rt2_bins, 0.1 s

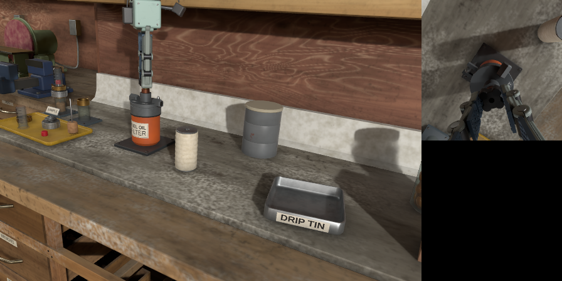R 558 348 180, 0 0 -100, -27 -96 0, 30. Base. Camera 197 -452 342, 55 76 -35, 82 -57 6

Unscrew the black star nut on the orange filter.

0 128 128 128 128 128 151 255 128 128 128
